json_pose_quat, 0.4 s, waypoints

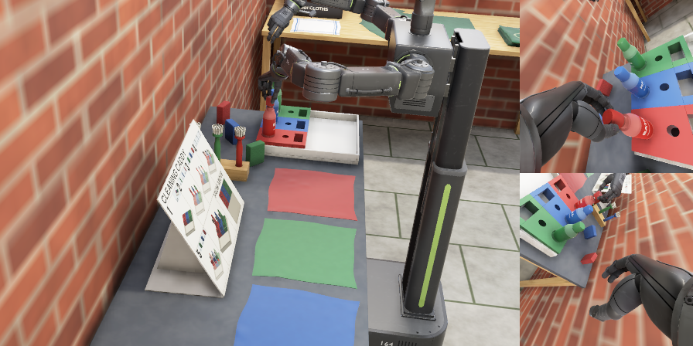R 546 -365 272, 40 -13 -91, 32 95 0, 50, tips 12 8 104, 20 70 106, 6 71 105, -8 34 55, -18 32 50. L 505 31 188, 8 5 -100, -59 80 -1, 20, tips 13 -22 104, 20 -55 105, 4 -54 105, -8 -37 47, -18 -35 43. Base. Camera 292 1920 996, 11 -86 -50, -99 -15 4
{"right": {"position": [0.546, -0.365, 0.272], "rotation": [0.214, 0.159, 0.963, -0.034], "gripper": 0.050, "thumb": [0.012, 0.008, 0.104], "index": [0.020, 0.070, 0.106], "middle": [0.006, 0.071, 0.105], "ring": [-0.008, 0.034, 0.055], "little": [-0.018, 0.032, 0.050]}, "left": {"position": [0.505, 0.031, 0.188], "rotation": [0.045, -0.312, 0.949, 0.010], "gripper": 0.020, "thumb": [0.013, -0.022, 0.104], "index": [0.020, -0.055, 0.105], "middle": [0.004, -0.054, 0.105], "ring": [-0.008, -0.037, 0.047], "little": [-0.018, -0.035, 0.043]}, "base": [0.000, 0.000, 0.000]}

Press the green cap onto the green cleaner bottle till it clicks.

{"right": {"position": [0.545, -0.365, 0.272], "thumb": [0.012, 0.007, 0.104], "index": [0.020, 0.071, 0.106], "middle": [0.006, 0.071, 0.106], "little": [-0.017, 0.032, 0.050]}, "left": {"position": [0.504, 0.030, 0.180], "gripper": 0.004, "thumb": [0.014, -0.043, 0.097], "index": [0.018, -0.043, 0.101], "middle": [0.004, -0.044, 0.101], "ring": [-0.008, -0.036, 0.046]}}
